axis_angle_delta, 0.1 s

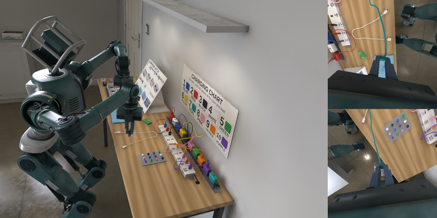R 432 -201 247, -1 0 -100, 100 -1 -1, 11. L 348 144 250, 2 2 -100, -100 1 -2, 16. Base. Camera 583 -1160 910, 0 87 -49, 100 4 6

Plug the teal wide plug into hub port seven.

right position: 1.5 0.2 -0.4; rotation: -0.15 -0.69 0.71 0.8; gripper: 0.0
left position: -1.6 0.3 -0.6; rotation: -0.71 0.42 0.57 1.4; gripper: 0.0
base: 0.0 0.0 0.0
